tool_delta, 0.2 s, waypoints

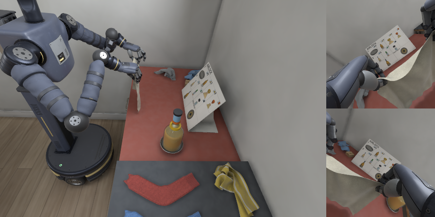R -103 536 794, 32 94 15, 92 -34 17, 0, tips 14 39 125, 21 51 126, 4 50 126, -12 47 122, -28 49 109. L -116 543 990, 33 94 -12, -93 34 10, 0, tips 18 -34 126, 20 -47 120, 5 -35 92, -12 -81 122, -27 -83 109. Base. Camera 1572, 6 69 72, 100 -8 0

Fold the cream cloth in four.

R500500502501500500500t503518493i499489496m500495497r500500500l500500500 L500499501t499495499i500503498m501501499r500500500l500500500 B500500500
